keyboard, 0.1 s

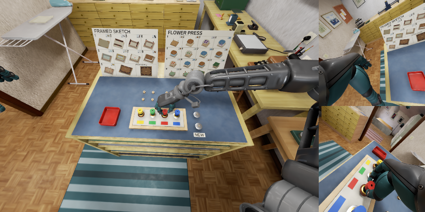R 30 488 273, 0 100 0, -100 0 -3, 20, tips 15 29 124, 24 63 125, 6 65 125, -10 40 65. L -412 218 185, 0 100 0, 41 0 -91, 96, tips 15 12 123, 21 -106 124, 4 -106 125, -13 -107 122. Base. Head -24 58. Camera 1431, 0 85 53, 100 0 0

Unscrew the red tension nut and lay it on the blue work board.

R> x16
